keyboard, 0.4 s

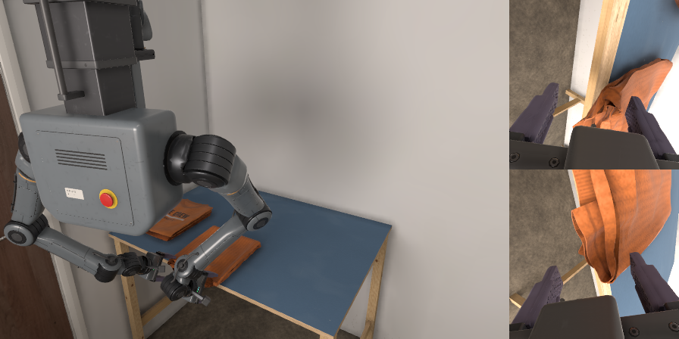R -182 884 1040, 44 59 68, 32 -81 49, 82. L -368 885 1160, 45 59 67, 32 -81 49, 82. Base. Camera 892, 0 37 93, 100 1 0

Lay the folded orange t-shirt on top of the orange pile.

R> d3 f8 w2 i10 l6 L> d2 f7 w3 i10 l7
